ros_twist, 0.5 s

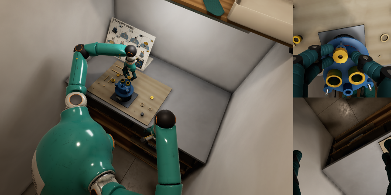R 325 -180 358, 0 0 -100, 0 100 0, 126, tips 0 -75 146, 12 74 147, -12 74 147. L 468 356 185, 0 0 -100, 29 -96 0, 26, tips 0 22 146, 12 -21 146, -12 -21 147. Base. Camera 72 -377 1145, 36 45 -82, 87 -49 11

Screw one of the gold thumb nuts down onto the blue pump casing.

right_twist: {linear: {x: 0.000, y: 0.000, z: 0.000}, angular: {x: 0.00, y: 0.00, z: 0.00}}
right_gripper: {position: 0.126}
right_thumb: {thumb_x: 0.000, thumb_y: 0.000, thumb_z: 0.000}
right_index: {index_x: 0.000, index_y: 0.000, index_z: 0.000}
right_middle: {middle_x: 0.000, middle_y: 0.000, middle_z: 0.000}
left_twist: {linear: {x: 0.002, y: 0.003, z: 0.000}, angular: {x: 0.00, y: 0.00, z: 2.09}}
left_gripper: {position: 0.026}
left_thumb: {thumb_x: 0.000, thumb_y: 0.000, thumb_z: 0.000}
left_index: {index_x: 0.000, index_y: 0.000, index_z: 0.000}
left_middle: {middle_x: 0.000, middle_y: 0.000, middle_z: 0.000}
cmd_vel: {linear: {x: 0.000, y: 0.000}, angular: {z: 0.000}}
